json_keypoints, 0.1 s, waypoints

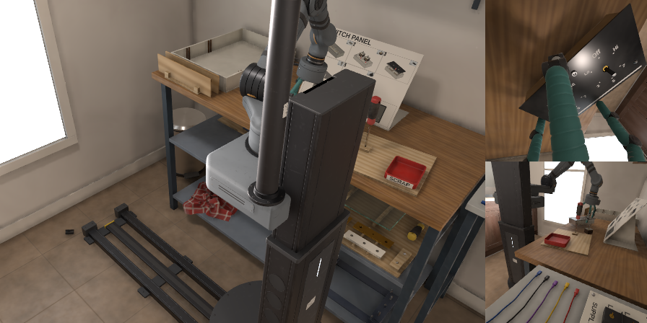R 270 -428 914, 10 14 -98, -82 58 0, 126. Base. Camera -528 802 1745, 52 -60 -60, -73 -68 5
{"arm": {"points": [258.0, -444.6, 1032.3, 329.8, -469.8, 914.3, 210.9, -385.9, 913.8]}, "base": [0.0, 0.0, 0.000]}

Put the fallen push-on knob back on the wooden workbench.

{"arm": {"points": [243.1, -445.8, 1035.3, 314.0, -465.4, 918.1, 197.7, -391.4, 916.5]}, "base": [0.1, 0.0, 0.000]}
